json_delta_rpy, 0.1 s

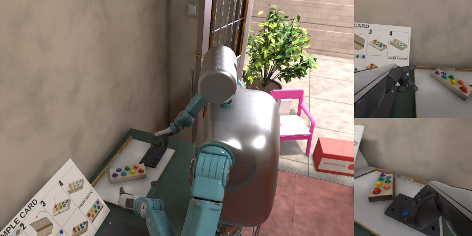R 401 -234 60, 5 54 -84, 100 -8 0, 18, tips 16 24 124, 15 70 125, 6 43 74. L 392 122 104, 17 -68 -71, -97 -24 0, 0, tips 51 -87 90, 16 -57 126, 6 -44 74. Base. Camera -14 894 1117, 22 -79 -58, -96 -28 1

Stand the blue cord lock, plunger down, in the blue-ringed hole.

{"right": {"position": {"x": 0.6, "y": 3.5, "z": -6.2}, "grip": 0.14, "thumb": {"thumb_x": 0.1, "thumb_y": 1.2, "thumb_z": 0.0}, "index": {"index_x": 0.1, "index_y": -1.6, "index_z": 0.1}}, "left": {"thumb": {"thumb_x": -0.5, "thumb_y": 1.0, "thumb_z": -1.0}}}
